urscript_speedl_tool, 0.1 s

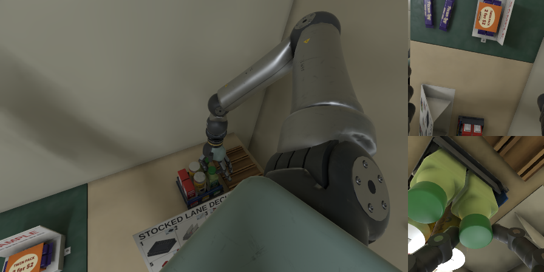R 36 643 393, -4 98 -18, 95 -2 -32, 28, tips 0 -24 145, 23 79 145, 0 22 146, -23 83 144. L -517 283 86, 0 100 0, -51 0 86, 126, tips 0 76 145, 23 -74 147, 0 -74 147, -23 -74 147. Base. Head -46 47. Camera 800, 0 74 68, 100 0 0

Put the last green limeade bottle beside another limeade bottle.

speedl(in_tool([0.004, -0.005, 0.008, 0.00, 0.00, 0.00]), a=5) # right
rq_move(228) # right
set_thumb([0.000, -0.075, 0.028]) # right
set_index([0.000, 0.000, 0.000]) # right
set_middle([0.000, 0.104, 0.047]) # right
set_ring([0.000, -0.022, 0.018]) # right
speedl(in_tool([0.000, 0.000, 0.000, 0.00, 0.00, 0.00]), a=5) # left
rq_move(0) # left
set_thumb([0.000, 0.000, 0.000]) # left
set_index([0.000, 0.000, 0.000]) # left
set_middle([0.000, 0.000, 0.000]) # left
set_ring([0.000, 0.000, 0.000]) # left
set_base([0.000, 0.000, 0.00])
set_head([0.00, 0.00])
